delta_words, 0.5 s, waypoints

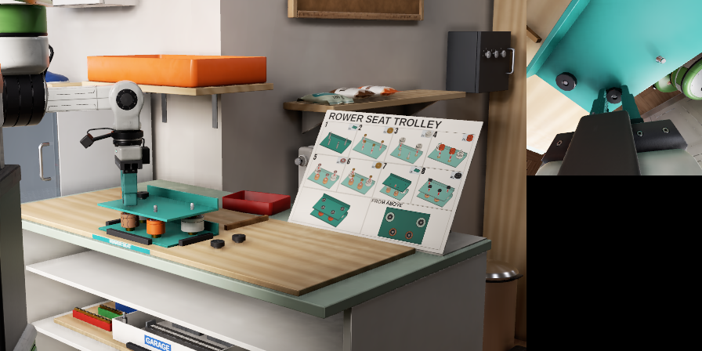R -299 360 1746, 0 100 0, 29 0 -96, 27. Base. Camera 449, 0 17 98, 100 0 0

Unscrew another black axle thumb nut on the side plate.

R right 0 ccw 66 close 12 B500500500
